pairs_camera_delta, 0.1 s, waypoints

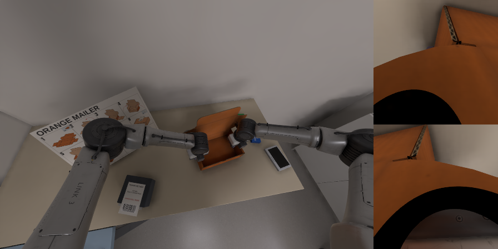R 261 107 694, 1 50 87, 95 -28 15, 10. L 51 163 663, 0 50 87, 95 -27 16, 9. Base. Head -9 60. Camera 679, 0 -50 -87

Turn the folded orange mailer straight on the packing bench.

R: position x=+0 y=+1 z=+2 rotation rx=-0.3 ry=-0.1 rz=-0.1 grip=+14 | L: position x=+2 y=+0 z=+0 rotation rx=+0.0 ry=+0.2 rz=+0.4 grip=+15 | base forward=+0 left=+0 turn_left=+0.0 | head pan=-0.4 tilt=+0.0
